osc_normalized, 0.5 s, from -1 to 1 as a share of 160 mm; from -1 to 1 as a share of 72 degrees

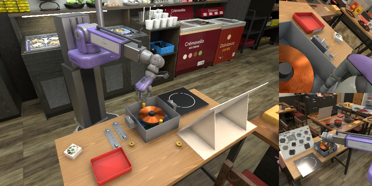R 623 -38 112, 0 0 -100, -8 -100 0, 2, tips 16 30 120, 17 58 121, 6 36 85, -9 31 77, -18 32 69. Base. Camera 1161 -621 668, -59 60 -54, 71 70 0

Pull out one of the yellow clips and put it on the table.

[-0.001, 0.005, -0.184, 0.000, 0.000, 0.000, 0.72, -0.006, -0.043, 0.014, -0.012, 0.064, 0.015, 0.006, 0.002, 0.011, 0.000, 0.003, 0.006, 0.002, 0.002, 0.006, 0.000, 0.000, 0.000]
